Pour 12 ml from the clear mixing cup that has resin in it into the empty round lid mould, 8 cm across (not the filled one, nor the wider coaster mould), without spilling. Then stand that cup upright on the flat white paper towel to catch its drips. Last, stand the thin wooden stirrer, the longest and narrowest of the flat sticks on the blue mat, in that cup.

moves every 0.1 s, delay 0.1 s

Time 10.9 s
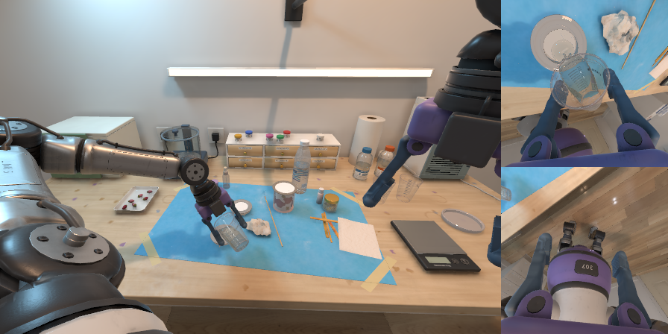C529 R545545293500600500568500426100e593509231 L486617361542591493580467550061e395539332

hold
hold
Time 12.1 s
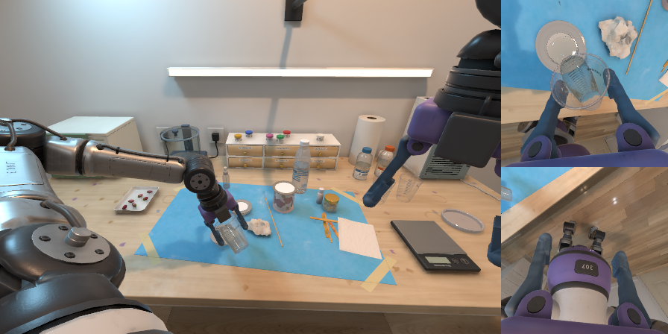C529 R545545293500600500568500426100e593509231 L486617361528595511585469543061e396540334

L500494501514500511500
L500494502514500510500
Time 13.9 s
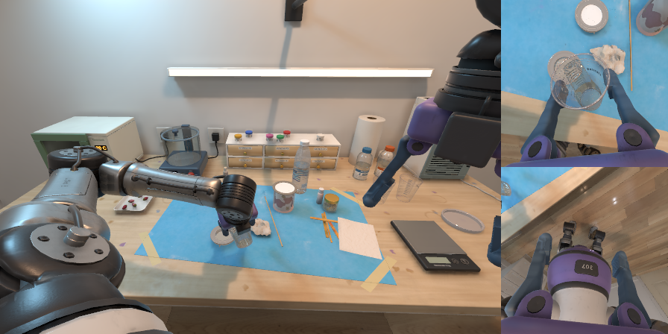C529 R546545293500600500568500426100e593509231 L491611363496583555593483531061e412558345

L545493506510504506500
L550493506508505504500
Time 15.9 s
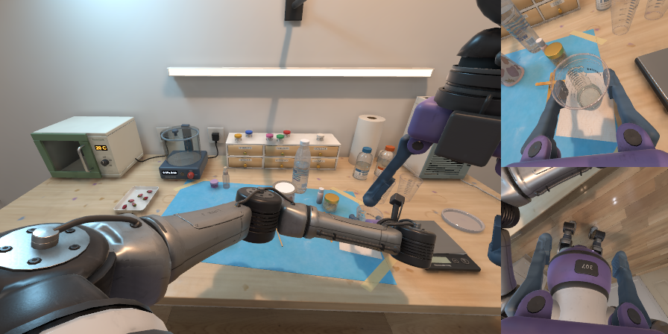C529 R545545293500600500568500426100e593508231 L584617373510549587599500489061e500577336

L500502500
hold
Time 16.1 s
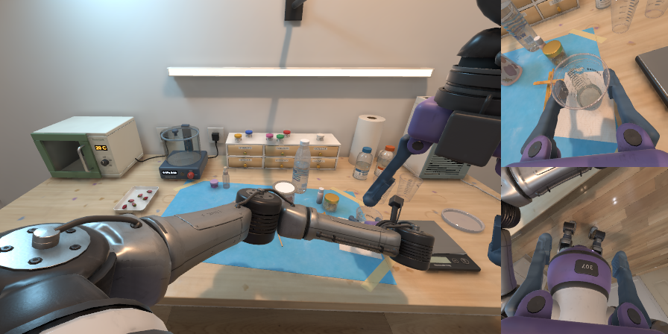C529 R545545293500600500568500426100e593509231 L584618373510549586599500489061e500577335

hold
hold
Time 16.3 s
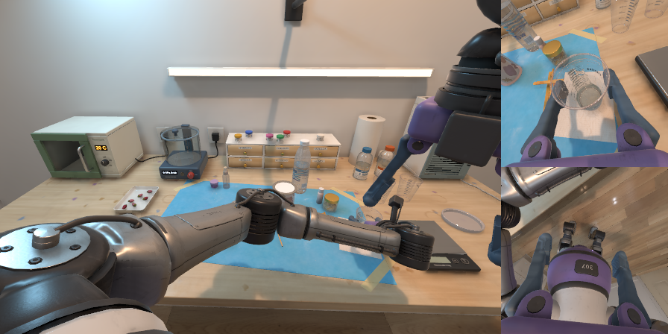C529 R545545293500600500568500426100e593509231 L584618373510549586599500489061e500577336

hold
hold
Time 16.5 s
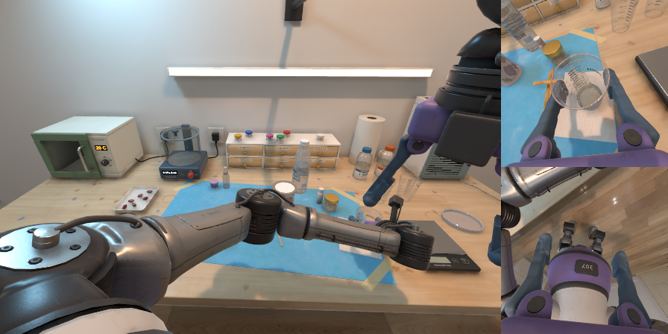C529 R545545293500600500568500426100e593509231 L584618373510549586599500489061e500577336

hold
hold
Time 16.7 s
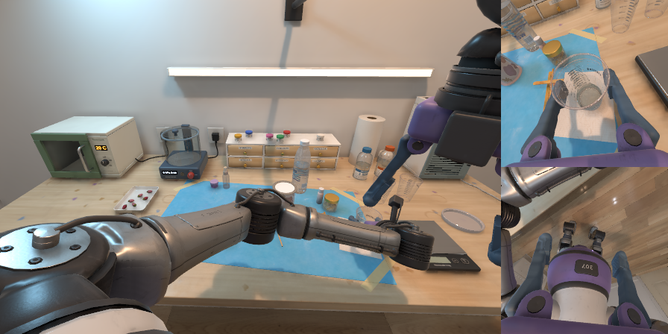C529 R545545293500600500568500426100e593509231 L584618373510549586599500489061e500577336

hold
hold
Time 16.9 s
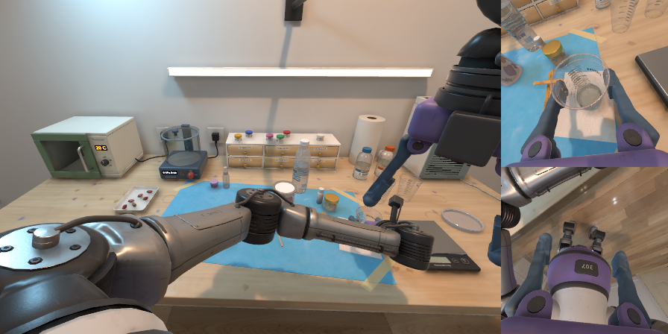C529 R545545293500600500568500426100e593509231 L584618373510549586599500489061e500577336

hold
hold
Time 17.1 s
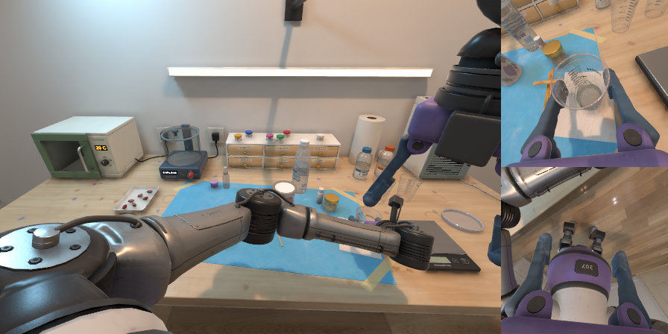C529 R545545293500600500568500426100e593509231 L584618373510549586599500489061e500577336

hold
hold
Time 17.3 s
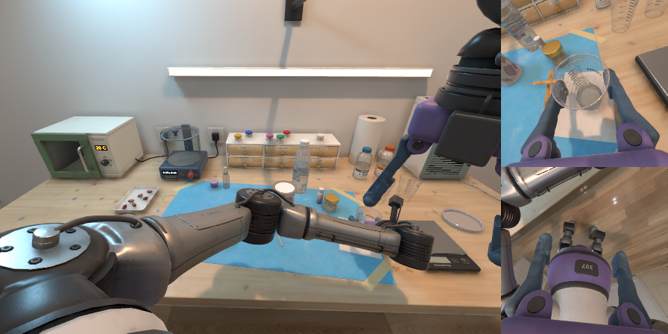C529 R545545293500600500568500426100e593509231 L584618373510549586599500489061e500577336

hold
hold
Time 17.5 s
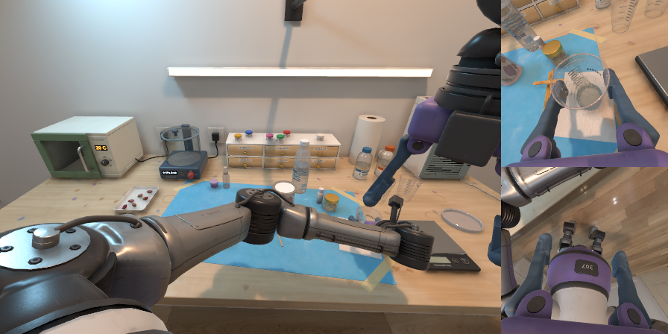C529 R545545293500600500568500426100e593509231 L584618373510549586599500489061e500577336

L500501500500500500523
hold
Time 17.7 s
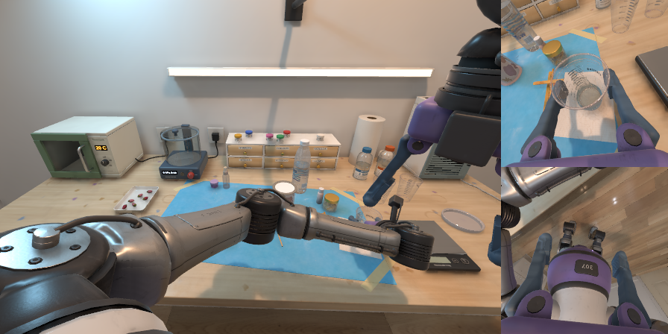C529 R545545293500600500568500426100e593509231 L584618373510549586599500489061e500577336

hold
hold
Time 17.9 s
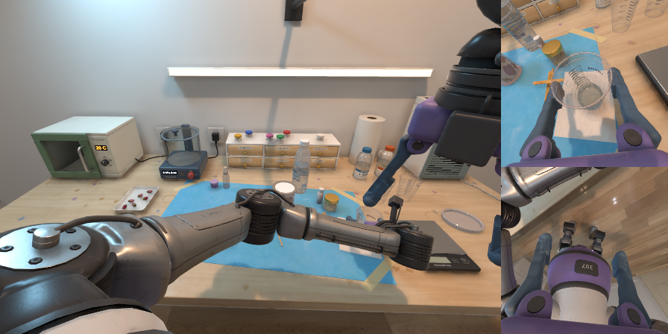C529 R545545293500600500568500426100e593509231 L584618373510549586599500489084e500577336

L500499500
hold
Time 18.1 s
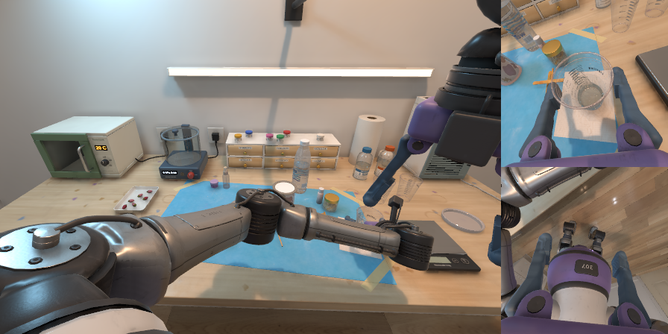C529 R545545293500600500568500426100e593509231 L584618373510549586599500489084e500577336

L500499498
L499498490497500501500
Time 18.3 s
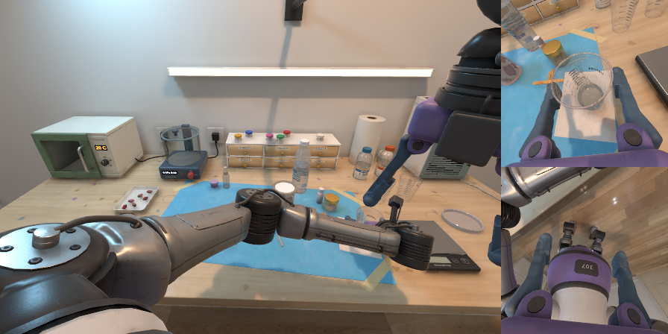C529 R545545293500600500568500426100e593509231 L584618373510549586599500489084e500577336

L498497481494501501500
L495495470491500501500
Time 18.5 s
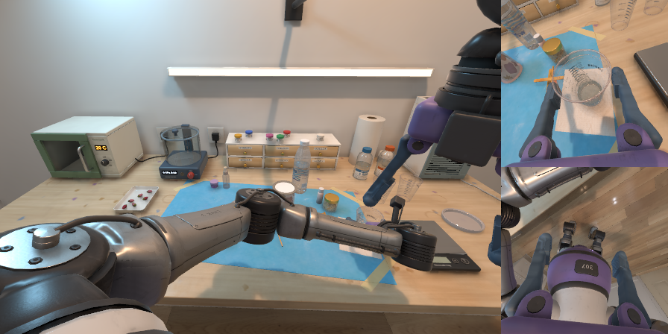C529 R545545293500600500568500426100e593508231 L584617369510552585599500488084e500577336

L489495466489500501500
L473500478486500501500
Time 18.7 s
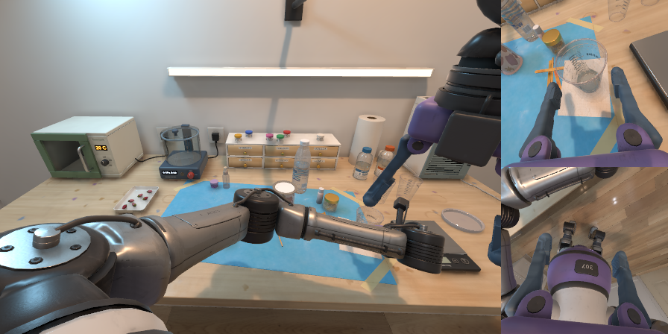C529 R545545293500600500568500426100e593509231 L582616362510558581599500488084e499577336

L459506493483499502500
L455508502484499502500e458501521
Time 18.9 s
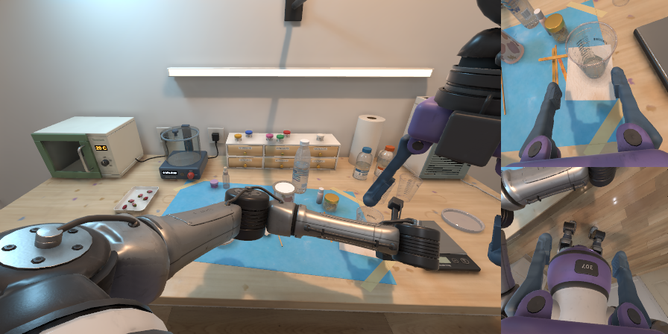C529 R545545293500600500568500426100e593509232 L575616359509567574599500488084e495578339

L459508505486500502500
L468507504489500502500
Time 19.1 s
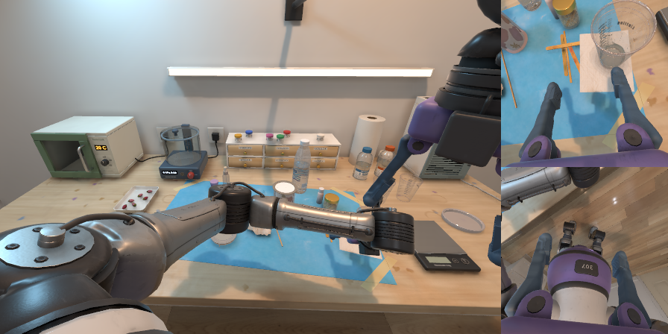C529 R546545293500600500568500426100e593509231 L566618359508575565599500488084e486579343

L479505503493499501500
L490502502
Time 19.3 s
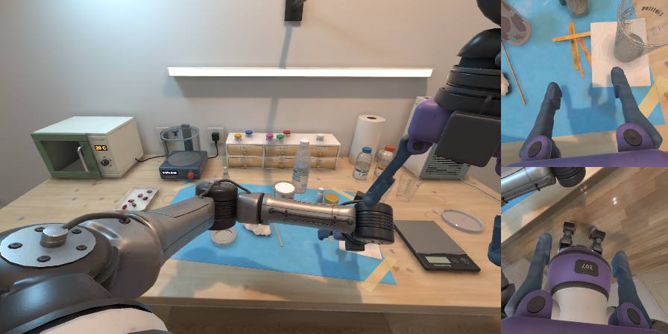C529 R545545293500600500568500426100e593509231 L559620360508580560599500488084e479579346

hold
hold
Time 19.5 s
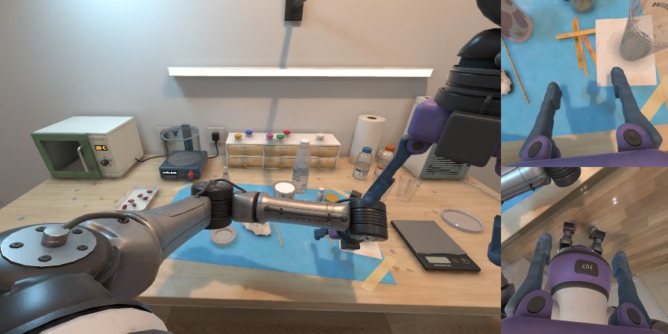C529 R545545293500600500568500426100e593509231 L558620360507581559599500488084e476579347

L500500500499500501460
L500501501496500501460
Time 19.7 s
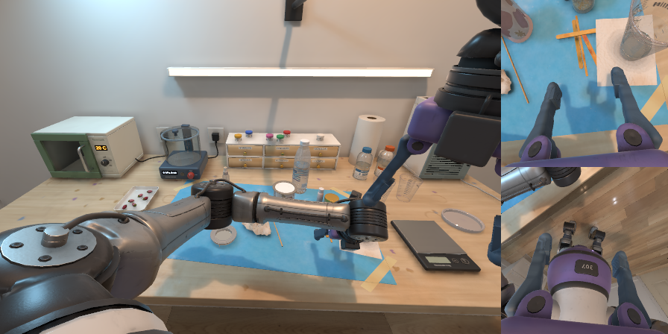C529 R545545293500600500568500426100e593509231 L558620360507581559599500488084e476579347

L500503502493500501460
L499505503489501502460
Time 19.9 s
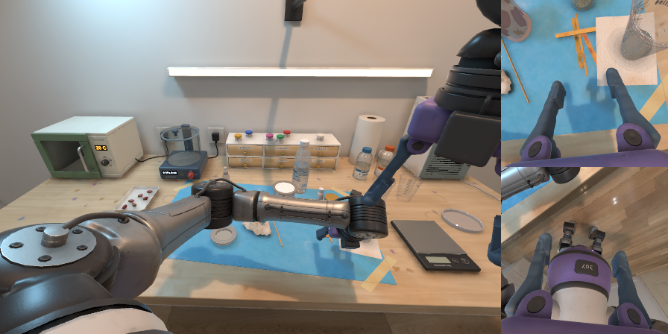C529 R545545293500600500568500426100e593509231 L558620361506583555599500488057e476579347

L499507504486501504460
L498508505483500504470
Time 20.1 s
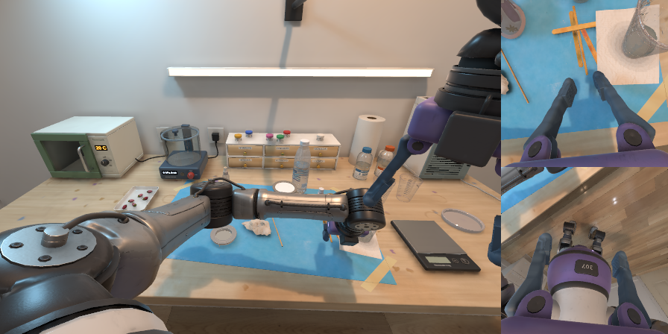C529 R545545293500600500568500426100e593509231 L557622361505588547599502487025e476579347

L498508505482501504500
L498508505482501504500
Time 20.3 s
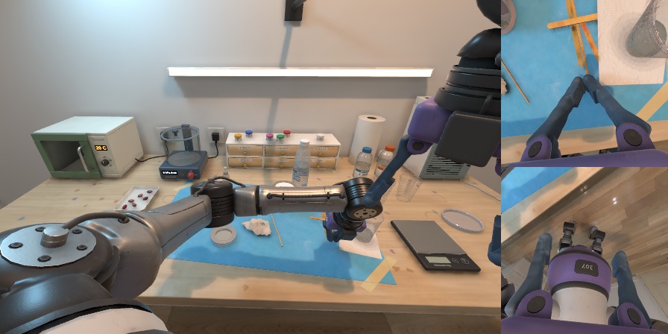C529 R546545293500600500568500426100e593509231 L557623363501594535599503487000e476578347

L499508504482501504500
L499507504483500504500
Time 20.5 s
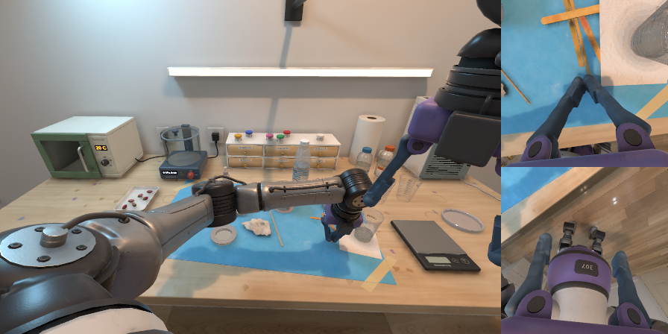C529 R546545293500600500568500426100e593509231 L557625363498598522599505486000e478578347

L499506504485500503500
L499505503490501502500
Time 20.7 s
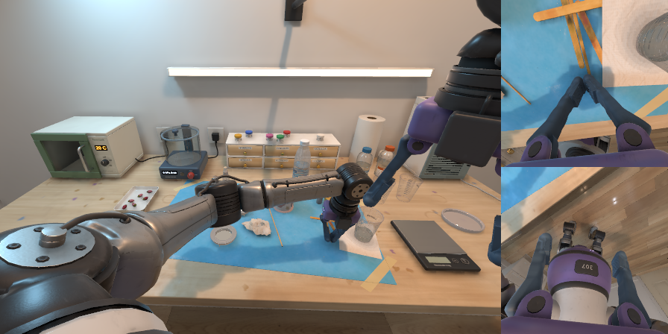C529 R545545293500600500568500426100e593509231 L557627364495599509599506485000e480578346

L499505502494500502500
L500506500
